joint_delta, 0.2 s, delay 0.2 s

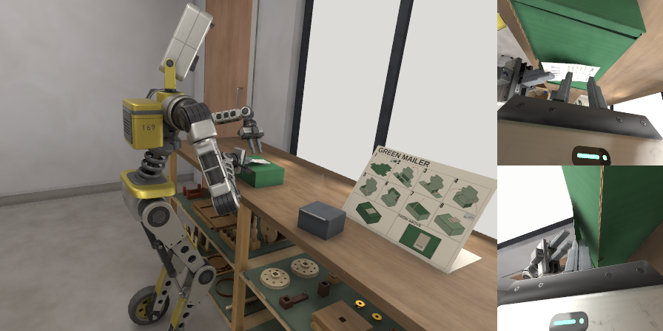R joints 12 26 -58 123 146 47 -29, 423 9 900, 88 44 -20, -20 -3 -98, 0. L joints 60 30 -55 86 87 -82 134, 494 55 925, -2 -57 -82, 100 -3 0, 28. Torso joints 398. Base. Camera -369 -1216 1330, 52 80 -30, 85 -53 6

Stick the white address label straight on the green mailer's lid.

R507501497505533519491499 L501441481462481512515500 B500500500
